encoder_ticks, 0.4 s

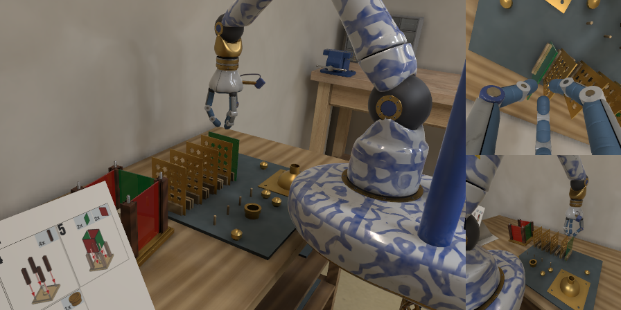R joints 9 31 -6 101 3 48 -106, 513 -112 178, 0 -1 -100, 1 100 -1, 18, tips 0 -18 146, 15 9 147, -14 8 147. Torso joints 577. Base. Camera -58 820 542, 46 -80 -39, -85 -52 6
2153,2396,1984,3202,2085,2597,843,18,0,-18,146,15,9,147,-14,8,147,577,0,0,2048

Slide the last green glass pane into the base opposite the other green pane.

2153,2426,1988,3201,2087,2568,846,18,0,-18,146,15,9,146,-14,9,146,577,0,0,2048
